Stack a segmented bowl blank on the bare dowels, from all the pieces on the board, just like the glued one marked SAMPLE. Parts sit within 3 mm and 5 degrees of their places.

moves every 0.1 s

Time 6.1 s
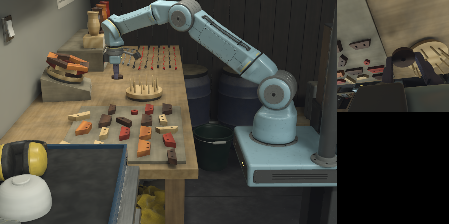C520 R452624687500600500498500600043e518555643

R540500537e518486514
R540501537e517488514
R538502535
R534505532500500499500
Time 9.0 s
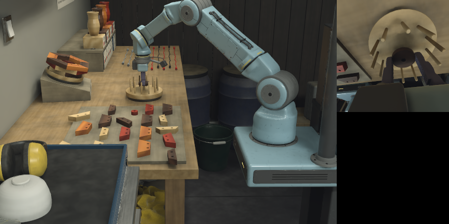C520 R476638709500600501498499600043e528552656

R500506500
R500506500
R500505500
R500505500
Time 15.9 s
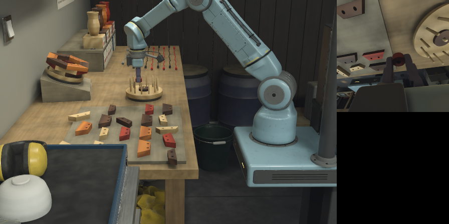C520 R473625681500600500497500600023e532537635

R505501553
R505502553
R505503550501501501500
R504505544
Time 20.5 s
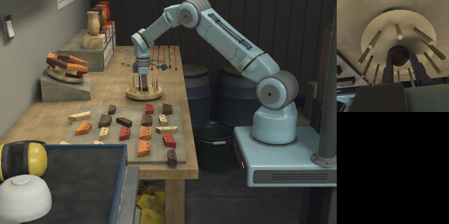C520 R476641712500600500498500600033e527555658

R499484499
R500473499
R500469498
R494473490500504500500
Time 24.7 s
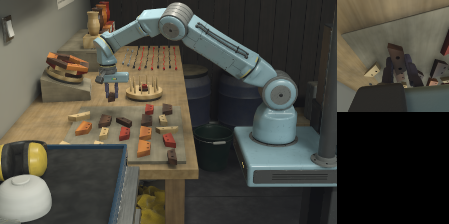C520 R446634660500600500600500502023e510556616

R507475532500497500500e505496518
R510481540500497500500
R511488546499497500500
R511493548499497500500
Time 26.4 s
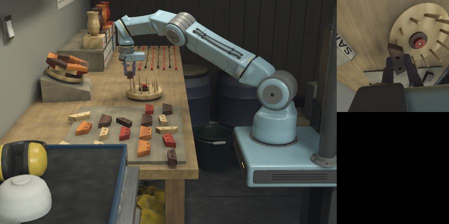C520 R459628713500600499599500512023e515569654

hold
R501501500
R501503500500499499500
R501505499500499498500
R501506499
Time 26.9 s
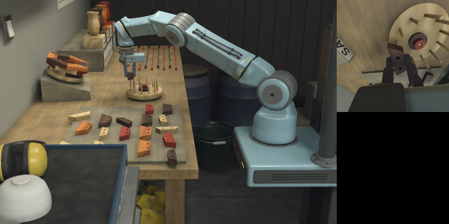C520 R459630713501600499599499513023e515570654

R500506500
R500506500
R500506500
R500505500
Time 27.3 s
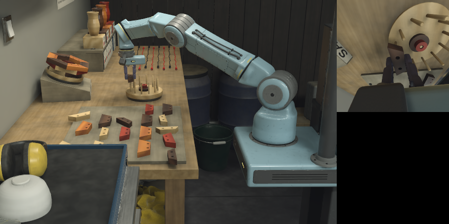C520 R459632713501600499599499513023e514571654

R500505500
R500506500
R500505500
R500505500
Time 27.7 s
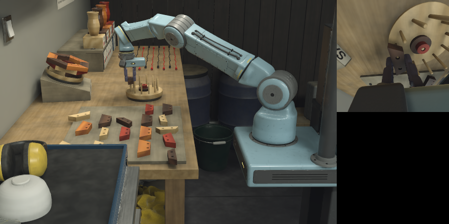C520 R459635713501600499599499513023e514571654

R500506500
R500506500
R500506500
R500506500
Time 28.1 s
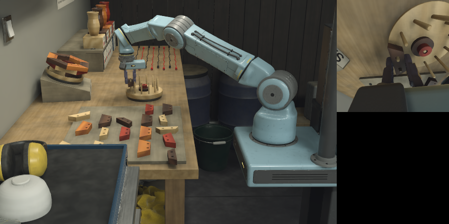C520 R459637713501600499599499513023e514572654

R500506500
R500505500
R500505500
R500506500
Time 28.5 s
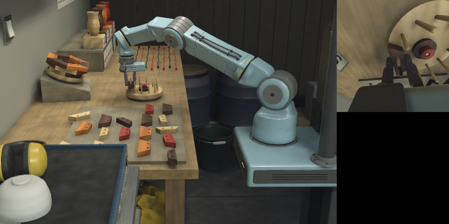C520 R459640713501600499599499513023e513573654

R500506500
R500505500
R500505500
R500506500
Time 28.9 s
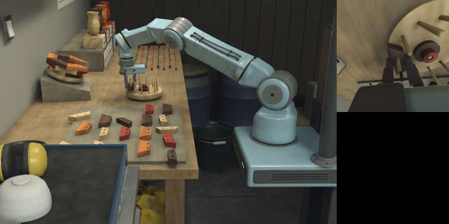C520 R459642713502600499599499513023e513574654

R500506500
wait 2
R500500500
hold
R500500500500500500510
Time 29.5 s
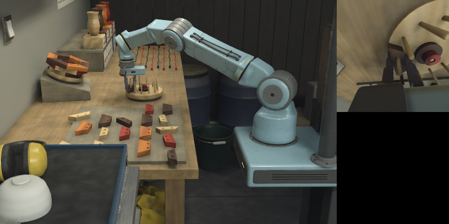C520 R459644713501600499599499513023e512575655

R500500500500500500508
hold
hold
hold
hold
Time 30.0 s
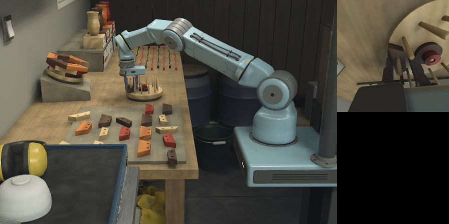C520 R459644713501600499599499513031e512575655

R499492500
R498483500
R499473500
R499468499500500500503
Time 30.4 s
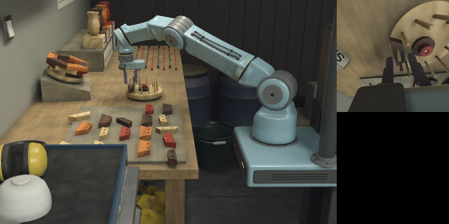C520 R459635713501600499599499513031e513573654

R499470493
R498479484
R496487467500501500500
R495491454
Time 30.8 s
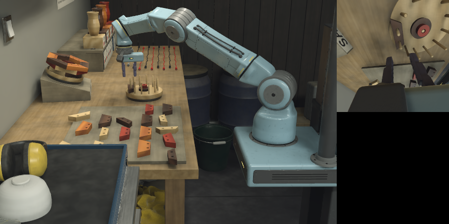C520 R458627705501600499599499512034e514565648

R494493447500501500500e498473456
R494495447500502500500
R493497446500502500500
R494498446500502500500
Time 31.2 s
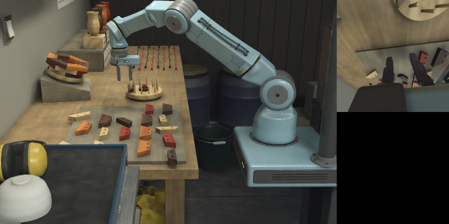C520 R455625679500600500600500510034e514554630

R494499446
R494499445500501500500
R494499445500502500500
R494500445500502499500
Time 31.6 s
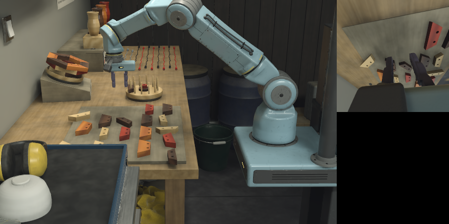C520 R452624655500600500600500507034e517548614

R494501446500502499500
R494502447500502500500
R494502446
R493503445500501500500
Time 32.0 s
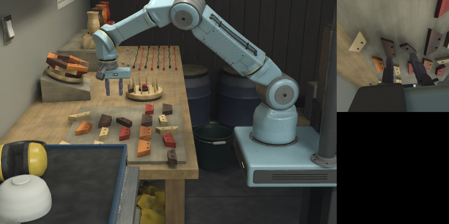C520 R450625634500600500600500505034e519546600

R493505445500502500500
R494508446500502500500
R495511449500502500500e501508469
R494515451
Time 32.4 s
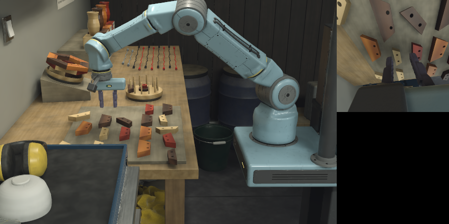C520 R447629608500600500600500501034e520547587

R495520459
R497522471
R498518485
R499513493
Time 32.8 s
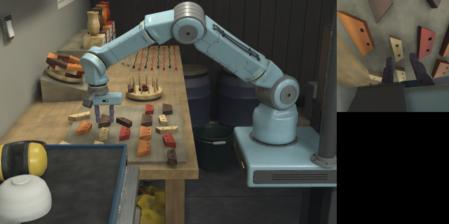C520 R446637597500600500600500501034e518552579

R500507498
hold
hold
hold
R500504501
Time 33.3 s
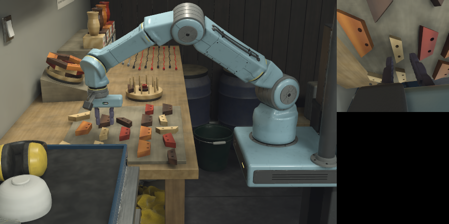C520 R446639597500600500600500502034e518553578

R500508501
R500511500
R500513500
R500514500
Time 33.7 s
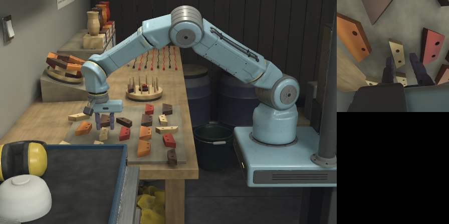C520 R446644597500600500600500502034e517555578

R500513500
R501510500
R502508500500500500466
R501505500
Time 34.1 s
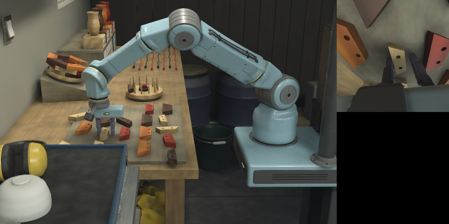C520 R446648597500600500600500502034e515557578

hold
hold
hold
hold
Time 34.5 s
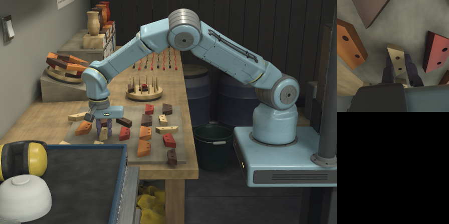C520 R446648597500600500600500502023e515557578

hold
R500494500
R500485501
R501474503
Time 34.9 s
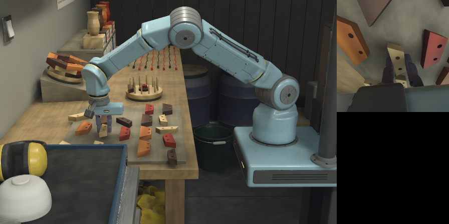C520 R446644597500600500600500502023e516556578

R502466508500498500500
R504466520500493500500
R507470532500489500500
R509478540500486500500
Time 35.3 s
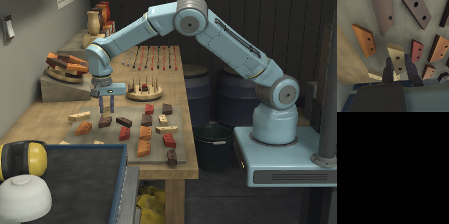C520 R448631605500600500599500511023e520548584

R511484544500484500500
R511489547500483500500
R511492546500483500500
R511495547500483499500
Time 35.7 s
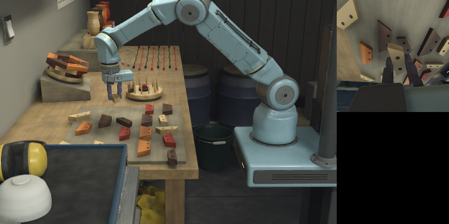C520 R454626628500600500592500539023e523542597

R511496548500483500500
R511497548500483500500
R511498548500482500500
R511500548500482500500
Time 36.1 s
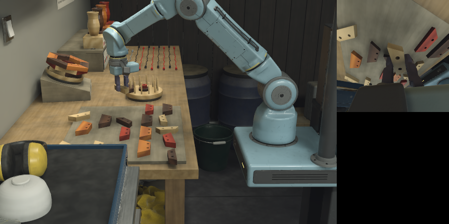C520 R458625649501600500578500562023e523540611

R511500547500483500500
R511500547500483500500
R511501548500483500500
R511501548500483500500
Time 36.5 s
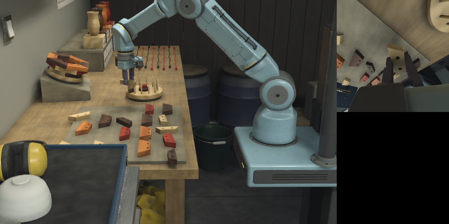C520 R463625670501600500560499580023e524541625

R511502547500483500500
R511503547500484500500
R511503547500487500500
R510504540500492500500
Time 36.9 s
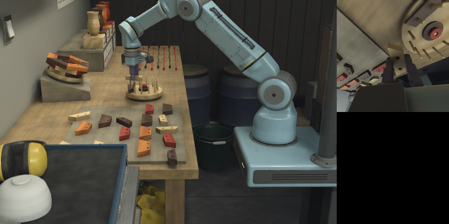C520 R468626691501600500541499591023e525545639

R507505531500495500500e499510517
R505506520
R502506511
R501503505
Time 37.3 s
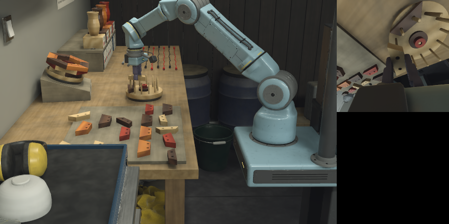C520 R470629699501600500538499593023e524549645

hold
hold
R500501500
R499503500500500501500
R499505499
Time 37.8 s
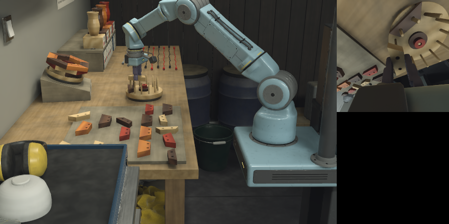C520 R469629699501600500538500592023e524549646

R500505500
R500505500
R500506500
R500506500
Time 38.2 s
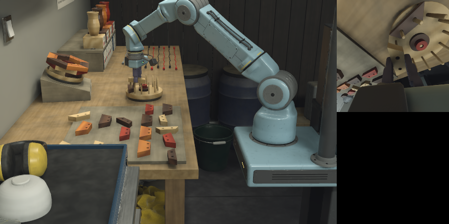C520 R469631699500600500538500592023e524550646

R500506500
R500505500
R500505500
R500506500
